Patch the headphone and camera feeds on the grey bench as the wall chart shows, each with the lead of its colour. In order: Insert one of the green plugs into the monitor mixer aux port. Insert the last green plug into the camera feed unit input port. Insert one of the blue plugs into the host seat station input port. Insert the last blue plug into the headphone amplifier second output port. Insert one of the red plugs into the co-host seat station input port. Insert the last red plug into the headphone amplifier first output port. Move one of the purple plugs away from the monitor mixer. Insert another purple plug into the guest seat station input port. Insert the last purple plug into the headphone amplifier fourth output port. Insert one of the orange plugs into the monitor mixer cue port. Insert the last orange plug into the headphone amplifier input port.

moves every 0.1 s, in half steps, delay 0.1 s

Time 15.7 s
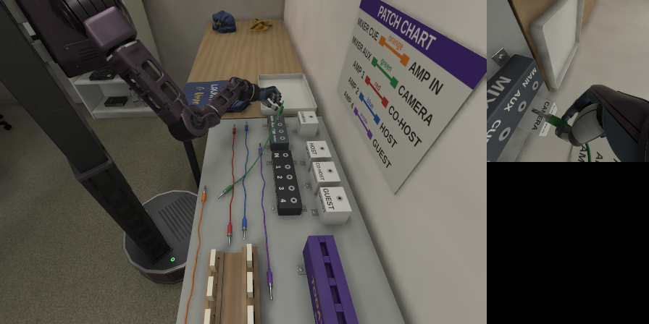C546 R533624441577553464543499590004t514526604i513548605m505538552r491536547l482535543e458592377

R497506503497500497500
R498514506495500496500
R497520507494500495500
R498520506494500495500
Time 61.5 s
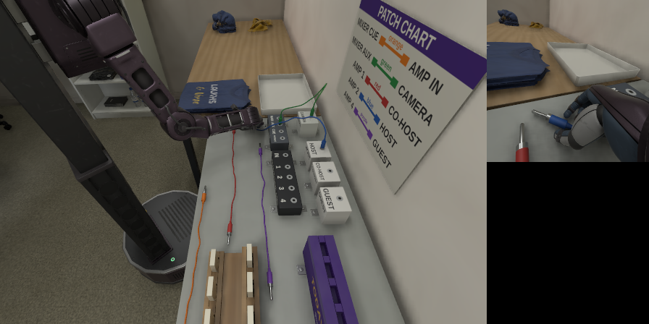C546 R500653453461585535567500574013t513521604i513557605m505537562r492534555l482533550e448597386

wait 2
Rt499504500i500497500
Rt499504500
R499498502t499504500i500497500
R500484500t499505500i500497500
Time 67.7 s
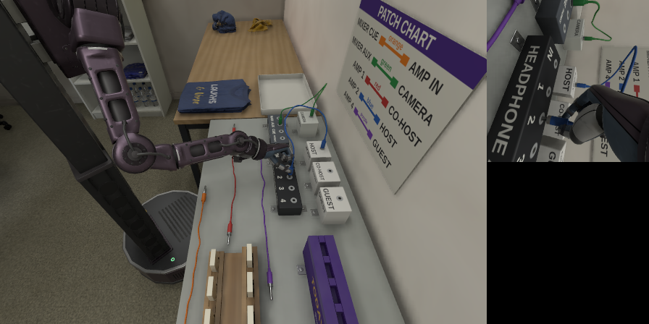C546 R532634370562564454565491575001t510531604i514550605m505538552r491536547l482535543e433588346

R503498500501500508500t504521491i503478490m500500501
R503488500500500516500t503510497i501489496m500499504r500498503l501498502
R502480501499500520500t502498500i499500499m500498507r500498506l500499504
R500476503499498520500t500495500i499503500m500499508r500498507l501498506
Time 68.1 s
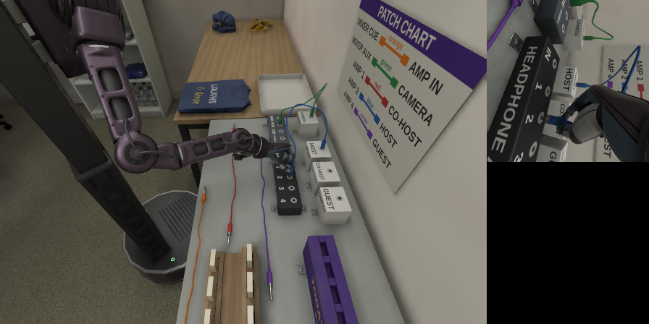C546 R533634370557568455565495575002t513529604i514551605m505537555r491535549l482534544e436585343

R499478504500498513500t499495500i499504500l500499504
Rm500500504r500499503l500499503
Ri500501500r500500502
Rt499500500m500500501r500500502
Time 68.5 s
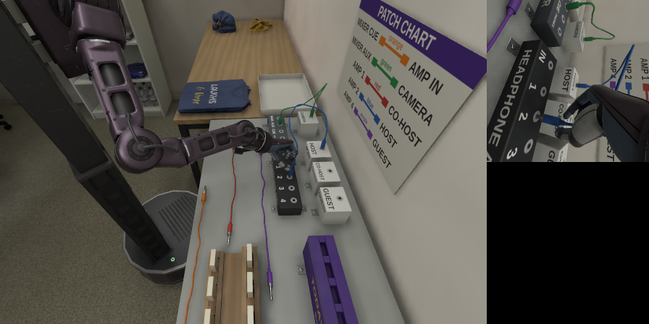C546 R532631370552573455565500576009t513524604i513555605m505536562r491533555l482533549e441579338

Rt500501500i500499500
R502498501502500501500t500505500i500496500r500501500
R502498501503500505500i500496500r500500499
R500498500505500507500t500505500i500495500
R499500502505500507500t500505500i500495500
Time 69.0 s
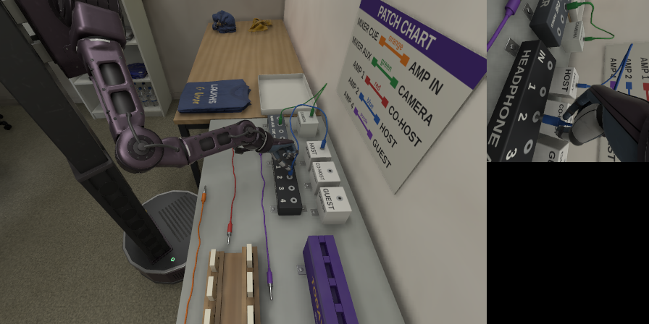C546 R533631370551574456565500576004t513528604i513552605m505536563r492534556l482533550e442578337

R499500502505500507500t500504500i500495500
R500498500505500507500t500505500i501495500
R500504500505500504500t501504499i501495499
R503514500503500503500t501512496i502488495m500500498r500501498l501500499
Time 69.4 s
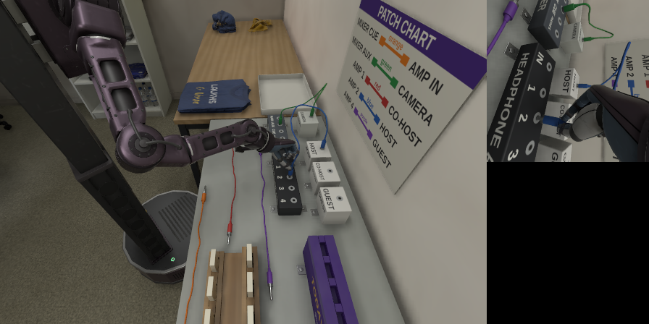C546 R533631370548578459565501576000t512531605i513548606m505536563r492534555l482533550e444576335

R503522500t502518493i503481492m500500497r500500497l501500498
R501528498t503519492
R503536497t503519493m500500497r500500498l501500498
R504536495m500500497r500500498l501500498
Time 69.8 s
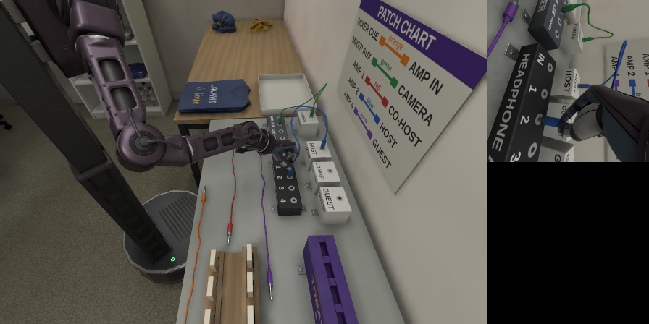C546 R533632370548578460565499576000t511532605i515546606m505536560r492534553l482533548e445576336

R503530497r500500498
R502530494m500500497r500500498l500500498
R502530494
Rt504518494i501486494m500500497r500500498l500500498
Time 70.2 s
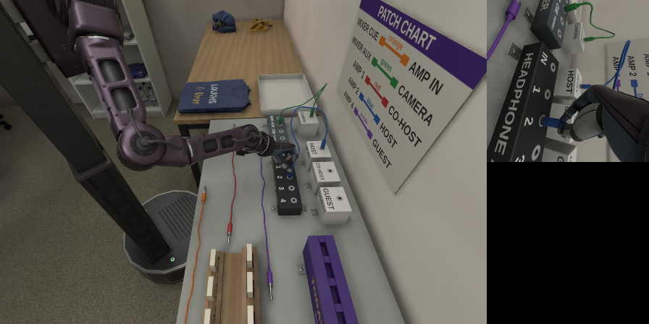C546 R533634370549578460565499576000t511530605i515544605m505537557r492534551l483533546e445577338

Rt503513496i500491497m500501498r500501498l500501499
Rt503512497i500493498m500501500r500501499
hold
R501524493m500500502r500501501l500500501
R501514493
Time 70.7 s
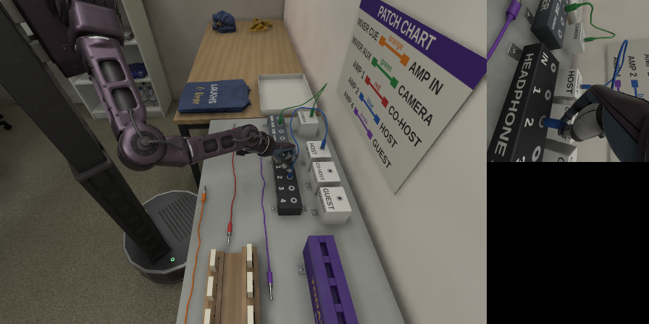C546 R533634371548578460565499576000t509529605i514544605m505538555r492534549l482534544e445578338

R499506494i501492497
R498498496r500500499l500501500
R498494499m500500499l500501499
Rt503510497i502492497
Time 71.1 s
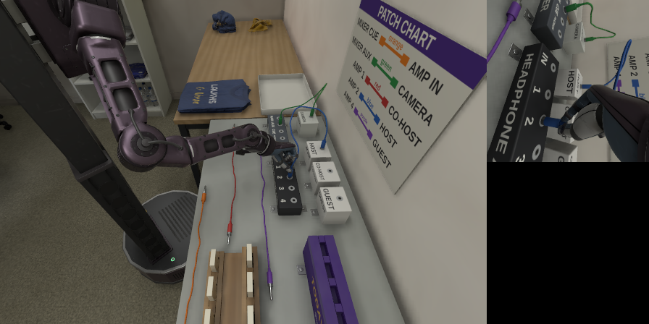C546 R533634370547579460565500576000t510531605i514546606m505537556r492535550l482534545e444577336

Ri501492497
Rt502509497l500500501
Rt502508498i501493498m500500501r500500501
R497496503
R483486512t501502499i500498499m500500502r500500502l501500501
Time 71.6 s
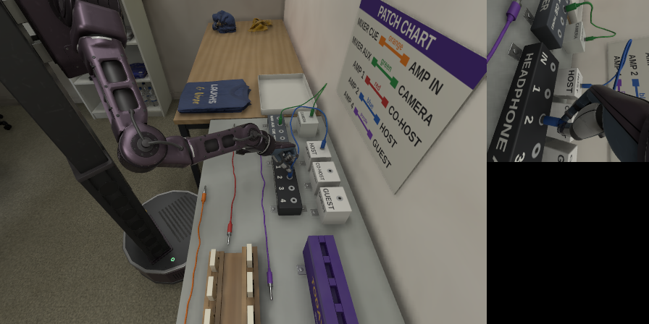C546 R533633370547579460565500576000t512531605i514547606m505537555r492535550l482534545e444576336

R463476524498504499500t501490500i499510500m500499504l500500501
R437462524498514499500t501481499i499519499m500499506r500500502l501498503
R419454512496526499500t500481500i499520500m500499504
R412452486496534499500m500500502r500500502l500499503
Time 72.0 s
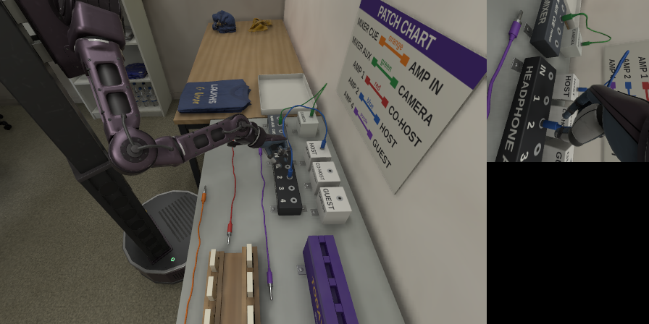C546 R524628373545578457569500572016t513520605i513559606m505536561r492535552l482533547e439578336

R413456461494540498500m500500501
R417466441494542498500r500500502
R420478431494542498500l500500501
R425494424494542498500
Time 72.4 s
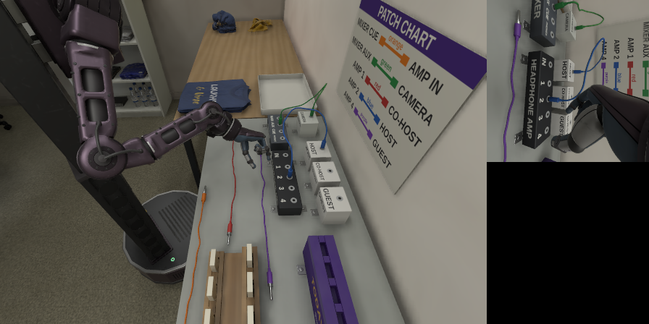C546 R507620364532576444586501551027t512512605i512567606m505536562r492535554l482533549e422582337

R427510421494542498500r500499501e422500514
R432530422493542499500e427504524
R439548426491542498500e437512534
R450566437493542497500e457522545
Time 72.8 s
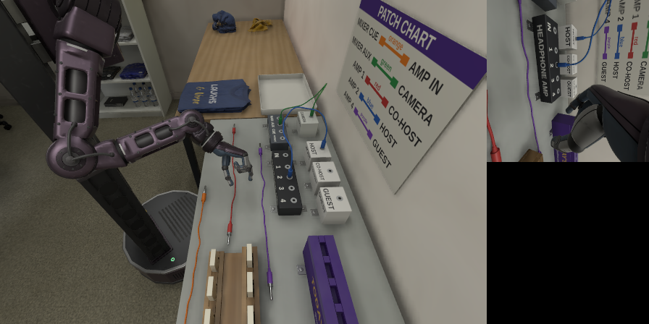C546 R492623348515574434597501524027t512512605i512567606m505536562r492534555l482533550e405582339

R462578449494540498500e484520533
R475574464496532499500e504520527
R488560477496524499500e511520524
R498534490497514500500
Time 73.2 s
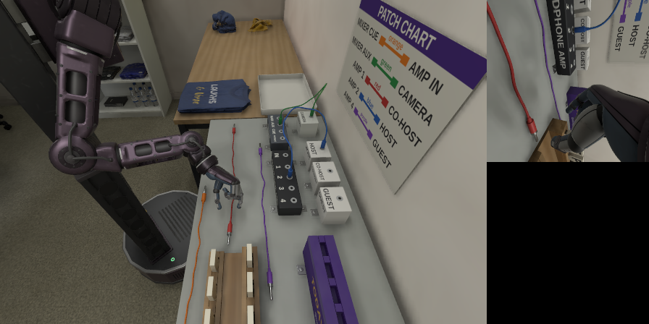C546 R484637338499571430600500499027t512512605i512567606m505536562r492534555l482533550e400586346

R498514499
R500502503
hold
hold
R501518493t500505500i500495500e508498491
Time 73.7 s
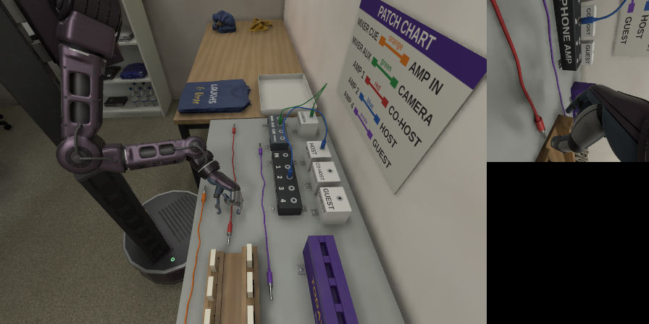C546 R484640337496570429600500495027t512512605i512567606m505536562r492534555l482533550e401588349

R501536483501502498500e512498492
R501550480t500505500i500494500
R500552484t500505500i500494500
R499544492500502500500t500505500i500494500
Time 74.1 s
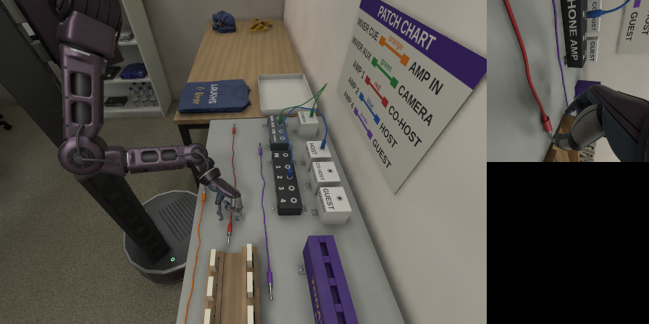C546 R484646334496571429600500494021t513516605i513562606m505536562r492534555l482533550e403588348

R500530500t500505500i500493500
R500514503t500506500i500493500
Rt500506500i501493500
Rt500505500i501493500
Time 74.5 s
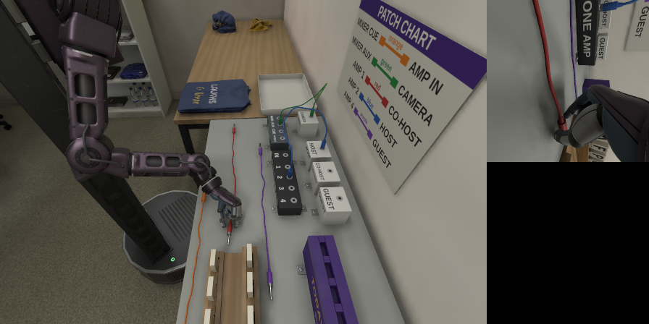C546 R484653333495571430600500493011t513522605i513554606m506536562r492534555l482533550e404590350

R500500503t500506500i501493500
Ri500496500
R503490503t501509497i502491496m500500499
R505472504501500498500t502517493i503483492m500500498r500500498l501501498
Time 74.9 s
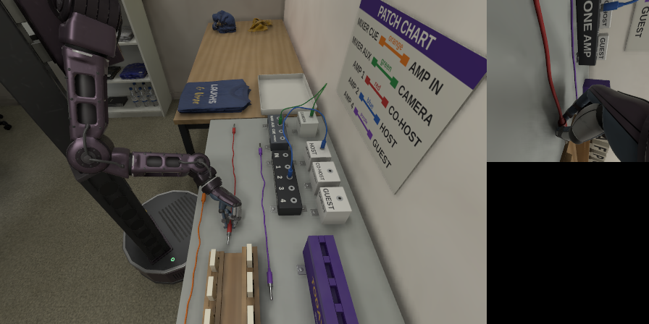C546 R484653333495571430600500493004t512526606i513549607m506536562r492534555l482533550e404590350

R515452507510502498500t503522490i504478489m500500497
R528440513522506492500t502521491i503480490m500500497r500500497
R543434519532510489500t502522492i504480491m500500497l500500498
R554436523536512488500t502521492m500500497r500500498
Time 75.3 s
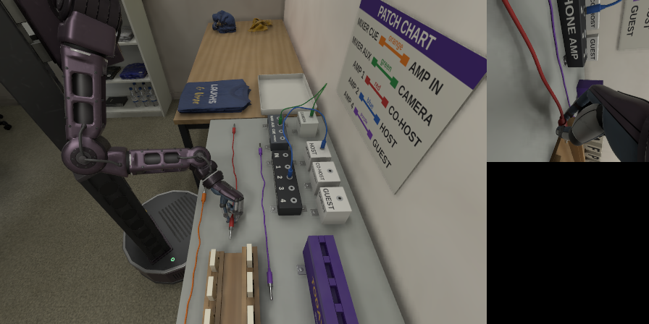C546 R487645334496576435600498491002t513527604i514548605m506536559r492534553l482533548e404588348

R560442525537512486500t503521492r500500498l500500498e536494480
R561448526537510486500m500500497r500500498l500500498
R561452526537510486500
R563456527537510486500t504521492m500500498r500500498l500501498
